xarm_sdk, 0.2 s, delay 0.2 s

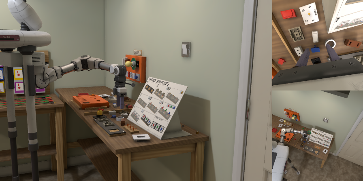R 609 -357 930, 0 -1 -100, -34 -94 1, 57. Base. Camera -575 -1770 1348, 67 72 -17, 73 -68 1
arm.set_servo_cartesian([609.2, -357.3, 930.4, 179.7, -0.1, -20.1])
arm.set_gripper_position(438)
base.move(0.0, 0.0, 0.0)

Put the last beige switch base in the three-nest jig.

arm.set_servo_cartesian([677.6, -311.0, 926.1, 180.1, 0.0, -20.3])
